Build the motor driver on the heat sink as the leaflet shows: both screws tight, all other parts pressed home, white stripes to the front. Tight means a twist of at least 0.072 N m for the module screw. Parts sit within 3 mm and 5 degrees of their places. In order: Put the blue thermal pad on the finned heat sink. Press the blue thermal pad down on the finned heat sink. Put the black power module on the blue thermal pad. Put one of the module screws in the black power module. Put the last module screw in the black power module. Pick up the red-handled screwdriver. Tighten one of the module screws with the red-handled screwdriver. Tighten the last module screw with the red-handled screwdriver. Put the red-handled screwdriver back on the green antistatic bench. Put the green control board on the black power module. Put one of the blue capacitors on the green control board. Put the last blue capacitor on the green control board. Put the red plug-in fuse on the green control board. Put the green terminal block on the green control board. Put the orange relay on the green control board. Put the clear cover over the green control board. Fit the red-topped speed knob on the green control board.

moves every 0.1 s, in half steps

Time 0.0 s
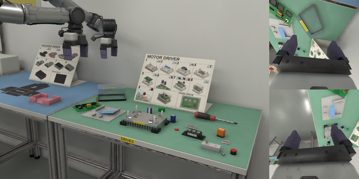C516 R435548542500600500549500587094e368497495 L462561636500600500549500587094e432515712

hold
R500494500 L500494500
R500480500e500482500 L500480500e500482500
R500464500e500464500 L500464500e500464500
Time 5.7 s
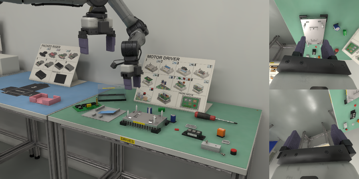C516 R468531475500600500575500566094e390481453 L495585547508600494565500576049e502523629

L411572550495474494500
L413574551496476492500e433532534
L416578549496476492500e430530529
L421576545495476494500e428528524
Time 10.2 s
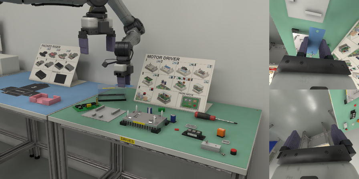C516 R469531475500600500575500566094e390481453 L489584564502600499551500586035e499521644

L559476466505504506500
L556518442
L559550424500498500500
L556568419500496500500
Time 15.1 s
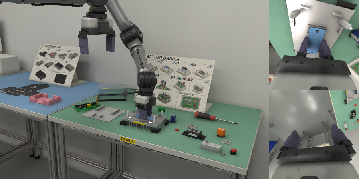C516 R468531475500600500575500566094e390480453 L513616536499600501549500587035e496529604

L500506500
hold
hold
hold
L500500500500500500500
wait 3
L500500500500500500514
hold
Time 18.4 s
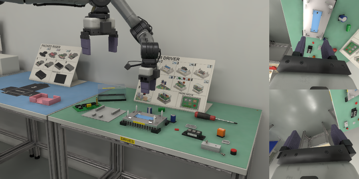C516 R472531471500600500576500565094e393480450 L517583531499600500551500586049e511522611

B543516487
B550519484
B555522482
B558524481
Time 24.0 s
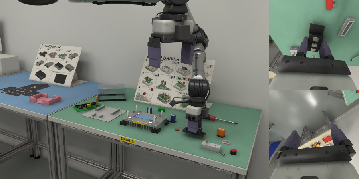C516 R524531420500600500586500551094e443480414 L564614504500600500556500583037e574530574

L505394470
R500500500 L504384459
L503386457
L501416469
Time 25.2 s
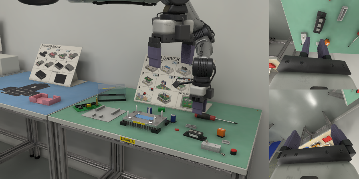C516 R524531421500600500586500551094e443481413 L565596497500600500557500582030e581525573

L498600533500506500500
L500590527
L500566519500502500500
L499540510
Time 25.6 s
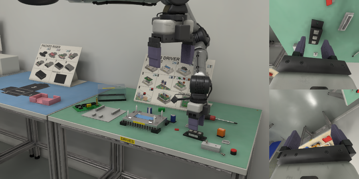C516 R524531421500600500586500551094e443480413 L565613502500600500560500580049e576529574

L501522504
L500508500
L501502498
hold
hold
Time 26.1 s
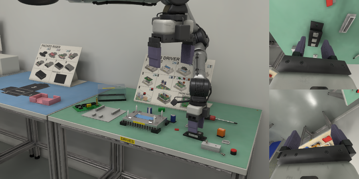C516 R524531421500600500586500551094e443481413 L565615503500600500560500580049e575529573

L500520500
L500536500
L498532499500502500500
L500520500
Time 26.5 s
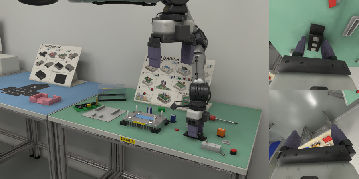C516 R524531421500600500586500551094e443481414 L565621502500600500560500580049e572531571

L500512500
L499506502
hold
hold
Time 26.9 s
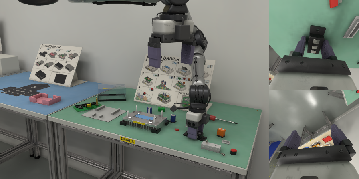C516 R524531421500600500586500551094e443481413 L565622503500600500560500580049e572532571

hold
hold
L500500500500500500477
hold
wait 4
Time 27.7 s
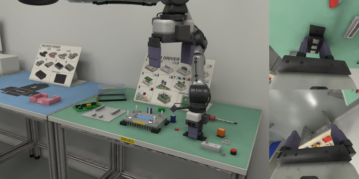C516 R524531421500600500586500551094e443481413 L565622503500600500560500580036e572531571

hold
hold
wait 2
L500474500
L494448505e525484522
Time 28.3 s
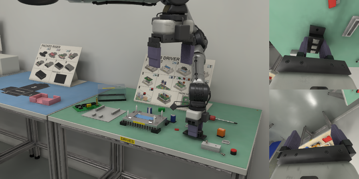C516 R524531420500600500586500551094e443481413 L564619503500600500560500580036e573531572

L474434517500498500500e522480538
L448432534500496500500
L423436547500494500500
L411446558500494500500
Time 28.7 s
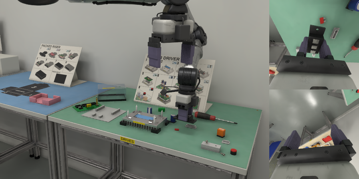C516 R524531421500600500586500551094e443480413 L552604511500600500558500582036e575528582

L403456562500492500500
L401464564502492501500
L396482564502494501500e457506545
L398502565500494500500e450508541
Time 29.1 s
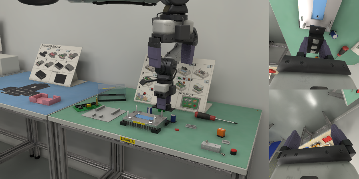C516 R524531421500600500586500551094e443481414 L530599525501600500553499585036e567528593

L403522562500492500500e443510537
L412538555500494500500
L440548538500496500500
L471550520
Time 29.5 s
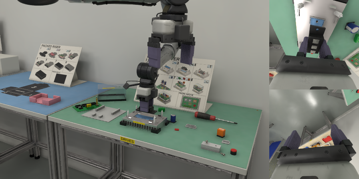C516 R524531421500600500586500551094e443481413 L514607535501600500550499587036e554530599

R502500501 L492536506
L497520501
L500510500
hold
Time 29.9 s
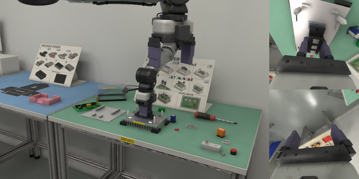C516 R524531421500600500586500551094e443481414 L513612536501600500550499587036e552531599

L500500500
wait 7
L498500499502498501500
L498504499
L500508500
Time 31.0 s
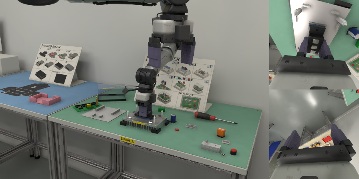C516 R524531421500600500586500551094e443481414 L513612536500600501549499587036e552532598

L500508500
L500506500
L501504498
hold
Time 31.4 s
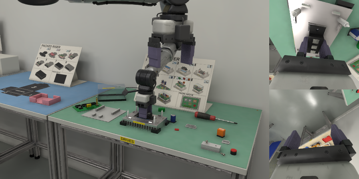C516 R524531421500600500586500551094e443481414 L513614536500600501549499587036e551532598

hold
hold
L498502499
L498506499
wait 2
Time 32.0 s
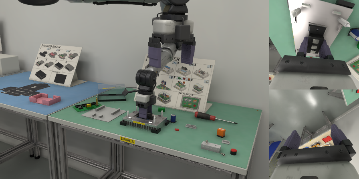C516 R524531421500600500586500551094e443481414 L513614536500600501549499587036e551532598

L498504499
L498502499
hold
hold
L500500500
hold
hold
hold
L500500500500500500510
L500500500500500500509
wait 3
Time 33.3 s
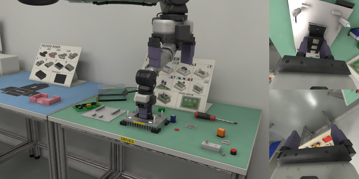C516 R524531421500600500586500551094e443481414 L513614536500600501549499587042e551532598

hold
hold
hold
L500476500
L504452495499502502500
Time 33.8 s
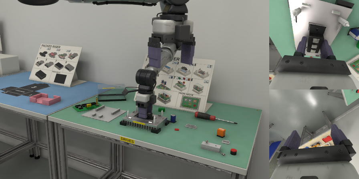C516 R524531421500600500586500551094e443481414 L513612535500600501549499587045e551532599

L524440476500510500500
L548442452500516500500
L568458429500522500500e559498451
L581480420500528500500e564500436
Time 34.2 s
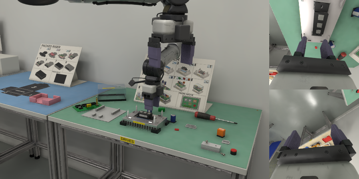C516 R524531421500600500586500551094e443481413 L522600526500600501558500581045e561530594

L585500413500530500500e557500430
L585512413500528500500e550500427
L585518413500528500500
L585520413500530500500
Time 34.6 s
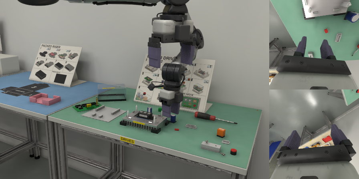C516 R524531421500600500586500551094e443481413 L541602507500600501575499566045e572530578

L585522413499530502500
L585522415500528500500
L584524417500528500500
L577524419498526499500
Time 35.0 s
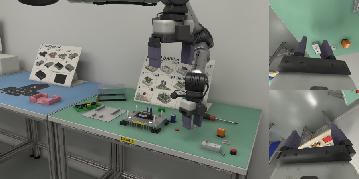C516 R524531421500600500586500551094e443481413 L560608489500600501588500548045e578529561

L564520434498522499500
L548514452500518500500
L530508471500510500500
L515504484498504499500
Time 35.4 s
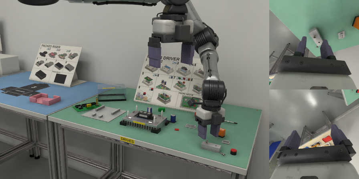C516 R524531421500600500586500551094e443481413 L571611477500600501593500536045e579528549

L506504494
L503502499500502500500
hold
hold
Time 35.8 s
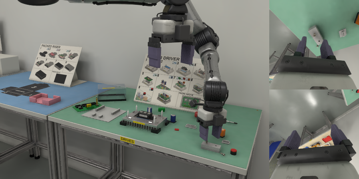C516 R524531421500600500586500551094e443481413 L572611476500600500594500535045e579528548

L500500500
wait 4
L500502500500500500482
L499506502
L497520503
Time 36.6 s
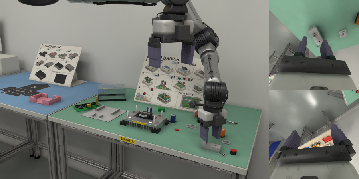C516 R524531421500600500586500551094e443481413 L572612476500600500594500535038e578528548

L497532503
L496528501
L498518499
L500510500
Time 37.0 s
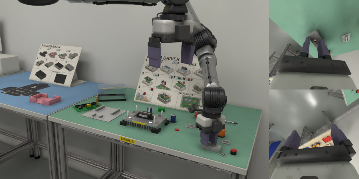C516 R524531421500600500586500551094e443481413 L571618477500600500594500535027e576529546

L500504500
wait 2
L500500500
L500500500500498500474
hold
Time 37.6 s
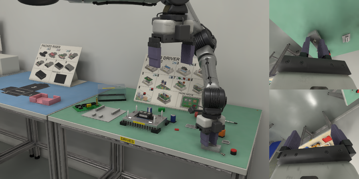C516 R524531421500600500586500551094e443481413 L571618477500600500594500535027e575529546

hold
hold
hold
hold
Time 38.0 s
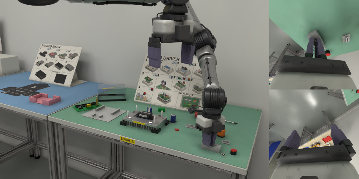C516 R524531421500600500586500551094e443481413 L571618477500600500594500535008e575529546

hold
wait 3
L500492500
L500482500e513492504
L502470501
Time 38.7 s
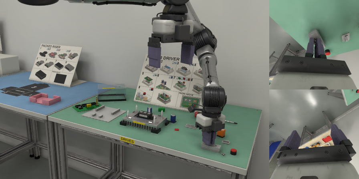C516 R524531421500600500586500551094e443481413 L571616477500600500594500535008e576529547

R502500501 L499458504500504500500
L479452521500522500500
L459454540501542498500
L444466554500558500500
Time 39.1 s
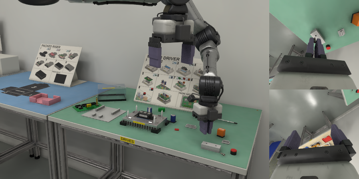C516 R524531421500600500586500551094e443481414 L567606481501600500598499520008e582526554

L435476562502566501500
L431482567502570501500
L429484566500570500500
L432484565500570500500
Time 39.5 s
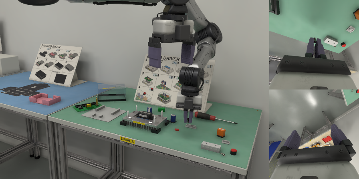C516 R524531421500600500586500551094e443481414 L552601495501600500595499468008e586523562

L432484565502570501500e514488515
L430486564502570501500e512490508
L432488565500570500500
L432488565500568500500
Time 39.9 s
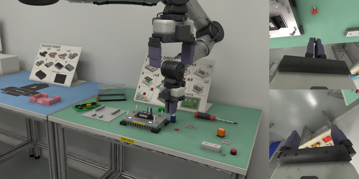C516 R524531421500600500586500551094e443481414 L537598509501600499565499424008e588521565

L432490565502568501500
L431494562502570501500
L431498562500570500500
L430502564500570500500
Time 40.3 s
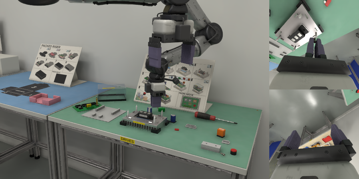C516 R524531421500600500586500551094e443481414 L522597523501600499517499401008e586523565

L431506567502570501500
L432512565502568501500
L435520562499564502500
L450534547499550502500e471520479
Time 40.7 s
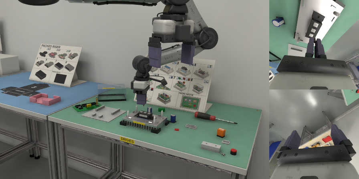C516 R524531421500600500586500551094e443481414 L507599537500600499466499406008e580527562

L467544532500534500500
L485536514500518500500
L494522505
L500512500
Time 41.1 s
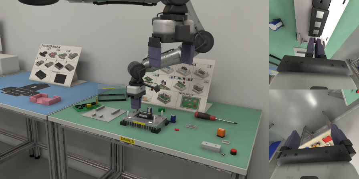C516 R524531421500600500586500551094e443481414 L502607542500600499451499413008e576530559

L501506498
hold
hold
hold
L500500500
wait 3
L497502501
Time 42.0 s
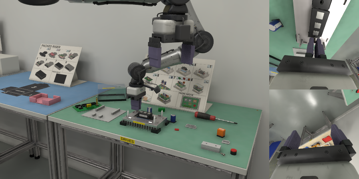C516 R524531421500600500586500551094e443481414 L502608542500600499451499413008e576530560

L497506503497500501500
L497510503
L501512503
L500510500
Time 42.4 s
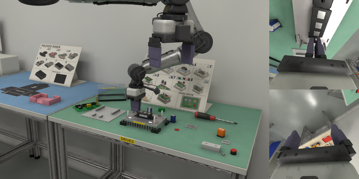C516 R524531421500600500586500551094e443481414 L502610542499600498451498413008e575530560

L500508500
L500508500
L500508500
hold
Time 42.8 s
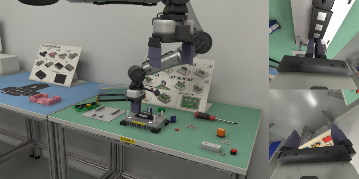C516 R524531421500600500586500551094e443481414 L502612542499600498451498413008e574531560

L500502500
hold
hold
hold
L500504500
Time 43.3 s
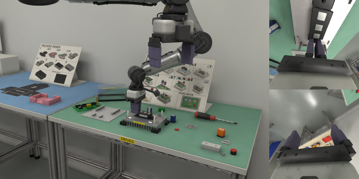C516 R524531421500600500586500551094e443481414 L502612542499600498451498413008e574531560

L500508500
L500508500
L500508500
hold
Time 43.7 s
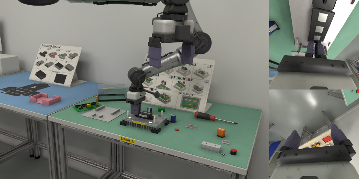C516 R524531421500600500586500551094e443481414 L502614542499600498451498413008e574531560

hold
hold
L500500500500500500510
L500500500500500500506
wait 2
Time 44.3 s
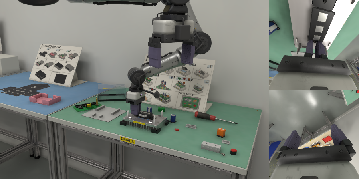C516 R524531421500600500586500551094e443481414 L502614542499600498451498413016e574531560

hold
hold
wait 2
L500474500500500500512
L506446495500502500500
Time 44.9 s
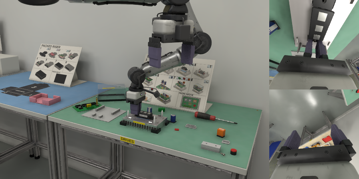C516 R524531421500600500586500551094e443481414 L502612542499600498451498413014e574531560

L530440471500508500500
L554448446500514500500
L575466425500518500500
L587482414502522501500
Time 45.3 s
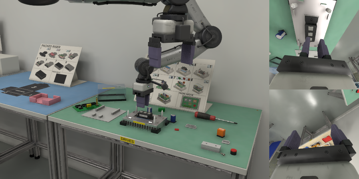C516 R524531421500600500586500551094e443481414 L512601532499600498443497418026e585523555

L591494409503524499500
L592500407501524498500e547446443
L590510411500522500500e538448445
L593516409500522500500e530454451
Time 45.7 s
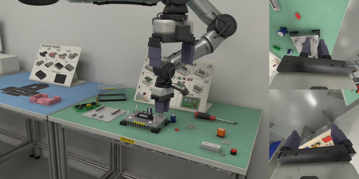C516 R524531421500600500586500551094e443481414 L532601512499600499429498429026e595512543

L590518411500524500500
L588518410500524500500
L588520410500522500500
L590520411501522498500
